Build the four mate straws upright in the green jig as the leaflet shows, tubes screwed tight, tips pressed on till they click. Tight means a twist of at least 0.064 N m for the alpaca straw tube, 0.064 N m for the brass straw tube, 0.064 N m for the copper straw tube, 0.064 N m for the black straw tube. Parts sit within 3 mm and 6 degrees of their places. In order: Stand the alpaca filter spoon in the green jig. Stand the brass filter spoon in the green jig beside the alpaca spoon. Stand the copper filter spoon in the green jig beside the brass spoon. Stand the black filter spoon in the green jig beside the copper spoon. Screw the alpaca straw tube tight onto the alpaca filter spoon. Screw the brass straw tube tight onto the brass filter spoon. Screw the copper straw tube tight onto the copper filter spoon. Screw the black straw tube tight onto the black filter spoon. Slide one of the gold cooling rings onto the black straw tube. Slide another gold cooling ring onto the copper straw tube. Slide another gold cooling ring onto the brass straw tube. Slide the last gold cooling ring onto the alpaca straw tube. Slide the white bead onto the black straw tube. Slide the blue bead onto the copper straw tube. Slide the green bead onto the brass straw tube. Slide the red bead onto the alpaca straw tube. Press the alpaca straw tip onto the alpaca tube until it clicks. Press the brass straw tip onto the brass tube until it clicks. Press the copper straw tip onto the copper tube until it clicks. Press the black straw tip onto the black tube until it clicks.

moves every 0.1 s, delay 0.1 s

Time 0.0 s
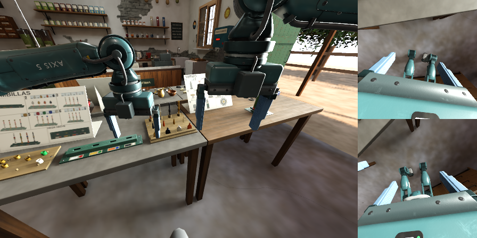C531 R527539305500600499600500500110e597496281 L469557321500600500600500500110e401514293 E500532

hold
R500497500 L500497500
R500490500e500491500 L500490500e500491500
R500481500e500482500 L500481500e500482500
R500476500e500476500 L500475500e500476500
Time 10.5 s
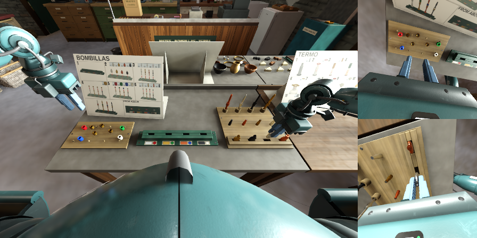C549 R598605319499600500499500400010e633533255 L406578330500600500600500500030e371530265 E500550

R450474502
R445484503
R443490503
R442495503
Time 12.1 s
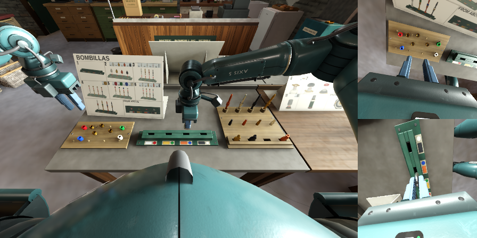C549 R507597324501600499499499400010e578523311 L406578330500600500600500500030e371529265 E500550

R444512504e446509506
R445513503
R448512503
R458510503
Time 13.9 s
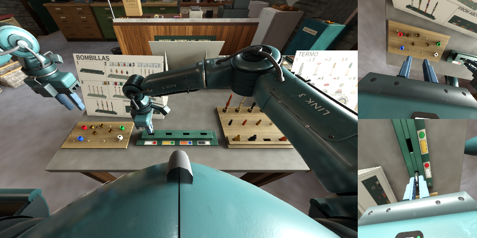C549 R469609326500600499500499400010e540532312 L406577330500600500600500500030e371529265 E500550

R500513500
R500512501
R500509501
R500505500
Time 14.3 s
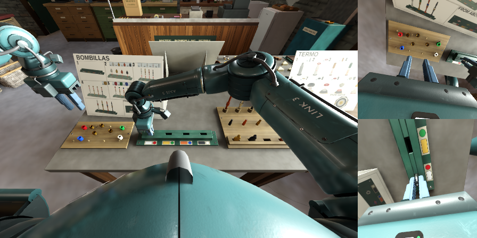C549 R469614326500600499500499400010e540535312 L406577330500600500600500500030e371529265 E500550

hold
hold
hold
R500500500500500500514
hold
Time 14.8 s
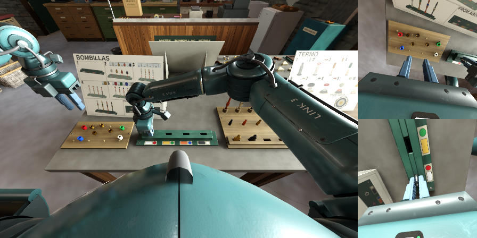C549 R469615326500600499500499400010e539536312 L406577330500600500600500500030e371529265 E500550

hold
hold
hold
hold
R502486500
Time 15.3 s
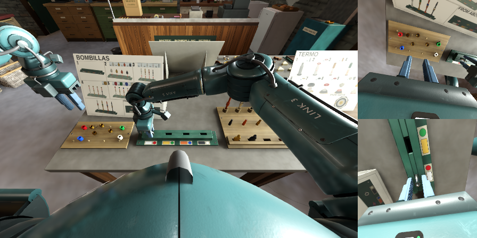C549 R469615326500600499500499400024e539536312 L406577330500600500600500500030e371529265 E500550

R506473499
R518465499
R532466498
R545473498
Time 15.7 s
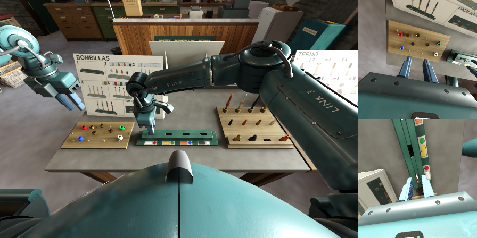C549 R474604326500600500500500400024e544530313 L406578330500600500600500500030e371529265 E500550

R552482496
R557490496
R558495496
R558499496
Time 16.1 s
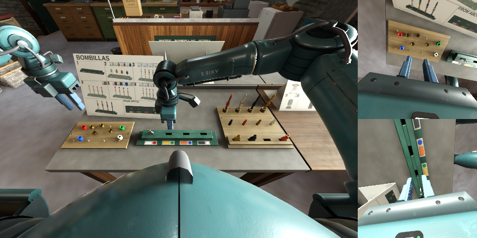C549 R493597324500600500500500400024e565523313 L406577330500600500600500500030e371529265 E500550

R557501496e553494485
R558503497
R557504497
R557507496
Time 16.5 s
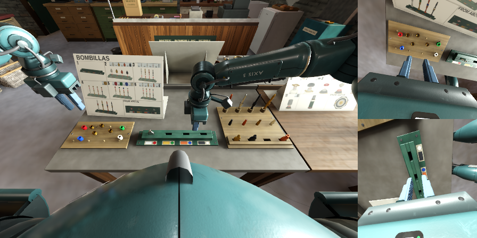C549 R520597322500600500500500400024e588521307 L406577330500600500600500500030e371529265 E500550

R557507496
R557508497
R556509497e540505466
R556510497
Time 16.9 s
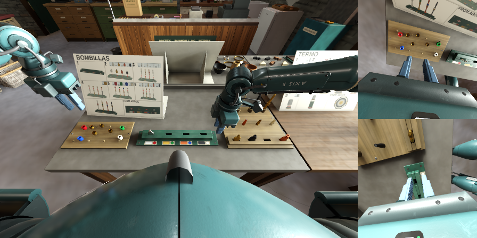C549 R543600321500600499500499400024e608524295 L406578330500600500600500500030e371529265 E500550

R553509496
R543509497
R530507498
R515503500
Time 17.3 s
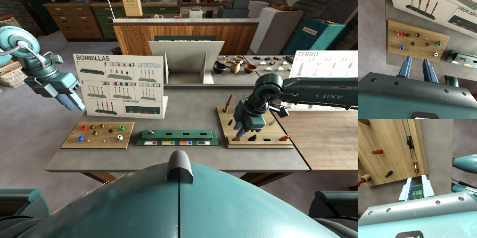C549 R563604319500600499500499400024e622527280 L406578330500600500600500500030e371529265 E500550

R506501500
hold
hold
hold
R500505500
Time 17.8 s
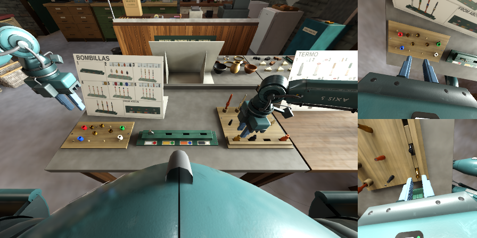C549 R566605319500600499500499400024e624528277 L406578330500600500600500500030e371529265 E500550

R500511500
R501517500
R501519500
R500519500
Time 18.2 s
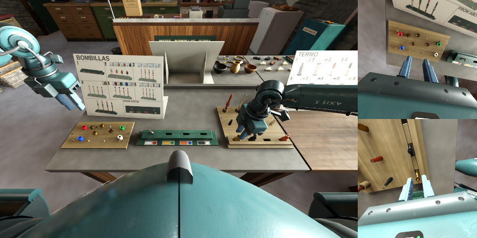C549 R566610319500600499500499400024e623530278 L406578330500600500600500500030e371529265 E500550

R500515500e498502504
R500508500
hold
hold
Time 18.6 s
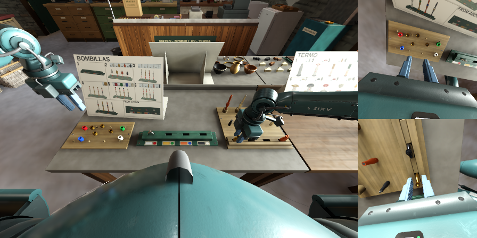C549 R566616319500600499500499400024e623532279 L406578330500600500600500500030e371529265 E500550

hold
R500500500500500500483
hold
hold
hold
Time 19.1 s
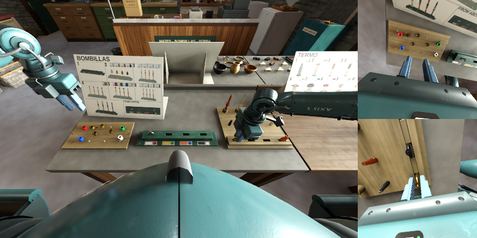C549 R566616319500600499500499400011e623532279 L406578330500600500600500500030e371529265 E500550

hold
hold
R499487500
R498475500
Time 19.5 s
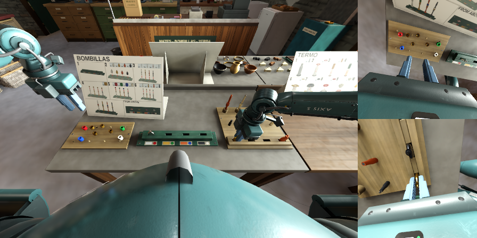C549 R566615319500600499500499400010e623532279 L406578330500600500600500500030e371529265 E500550

R491471501
R482475501
R466481503
R454487504e472488533
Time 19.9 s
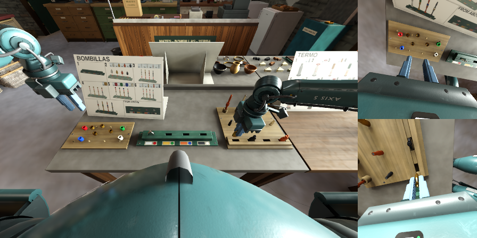C549 R560604319500600499499499400010e622528280 L406578330500600500600500500030e371529265 E500550

R447494504e462489539
R445497505
R444500504
R445502504
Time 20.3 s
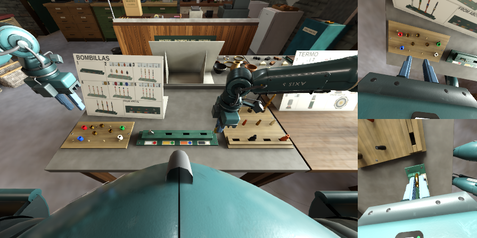C549 R542601321501600499500499400010e608523295 L406577330500600500600500500030e371529265 E500550

R446503505
R445504505e451502525
R446505504e450502521
R447506504
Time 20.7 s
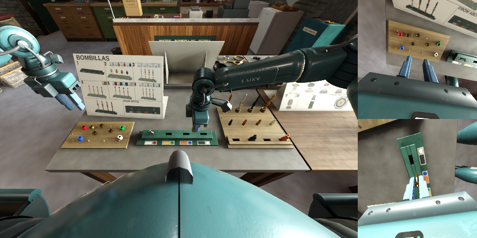C549 R516602323501600499499499400010e588524307 L406577330500600500600500500030e371529265 E500550

R447506504
R449506504
R459506503
R472504503
